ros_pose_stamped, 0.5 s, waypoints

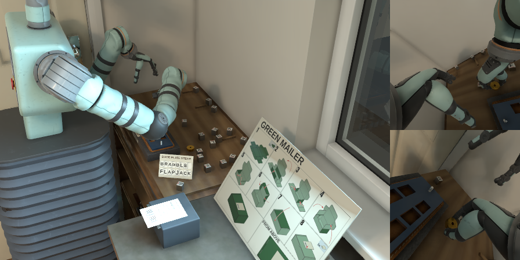R 428 105 54, 0 0 -100, -2 100 0, 11, tips 13 23 104, 13 56 105, 5 37 56. L 386 177 171, 2 -8 -100, -93 -38 2, 81, tips 12 10 103, 20 -89 104, 5 -89 105. Base. Camera -42 -1314 933, 33 77 -55, 92 -39 0
right_pose: {position: {x: 0.4283, y: 0.1055, z: 0.0544}, orientation: {x: -0.008, y: 1.000, z: -0.001, w: 0.001}}
right_gripper: {position: 0.0109}
right_thumb: {thumb_x: 0.0129, thumb_y: 0.0230, thumb_z: 0.1043}
right_index: {index_x: 0.0128, index_y: 0.0564, index_z: 0.1052}
right_middle: {middle_x: 0.0054, middle_y: 0.0366, middle_z: 0.0556}
left_pose: {position: {x: 0.3857, y: 0.1771, z: 0.1715}, orientation: {x: 0.829, y: -0.557, z: 0.030, w: 0.031}}
left_gripper: {position: 0.0806}
left_thumb: {thumb_x: 0.0124, thumb_y: 0.0100, thumb_z: 0.1034}
left_index: {index_x: 0.0202, index_y: -0.0887, index_z: 0.1045}
left_middle: {middle_x: 0.0051, middle_y: -0.0891, middle_z: 0.1054}
base: {forward: 0.0000, left: 0.0000, turn_left: 0.000}

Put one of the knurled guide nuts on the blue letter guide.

right_pose: {position: {x: 0.3838, y: -0.0074, z: 0.0837}, orientation: {x: -0.009, y: 1.000, z: -0.001, w: 0.000}}
right_gripper: {position: 0.0000}
right_thumb: {thumb_x: 0.0138, thumb_y: 0.0357, thumb_z: 0.1007}
right_index: {index_x: 0.0148, index_y: 0.0428, index_z: 0.1014}
right_middle: {middle_x: 0.0054, middle_y: 0.0376, middle_z: 0.0523}
left_pose: {position: {x: 0.3853, y: 0.1760, z: 0.1718}, orientation: {x: 0.829, y: -0.557, z: 0.030, w: 0.030}}
left_thumb: {thumb_x: 0.0125, thumb_y: 0.0101, thumb_z: 0.1037}
left_index: {index_x: 0.0203, index_y: -0.0889, index_z: 0.1045}
left_middle: {middle_x: 0.0051, middle_y: -0.0900, middle_z: 0.1053}
base: {forward: 0.0000, left: 0.0001, turn_left: 0.000}
